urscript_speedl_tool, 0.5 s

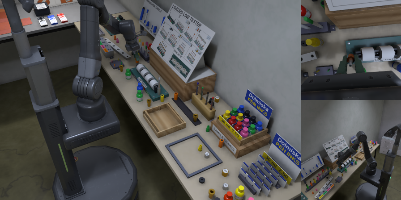R -90 982 1541, 19 98 9, 45 0 -90, 19. Base. Camera 1088, 0 65 76, 100 1 0

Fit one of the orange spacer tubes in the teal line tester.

speedl(in_tool([-0.001, 0.000, 0.000, 0.00, 0.00, 0.00]), a=5)
rq_move(184)
set_base([0.000, 0.000, 0.000])
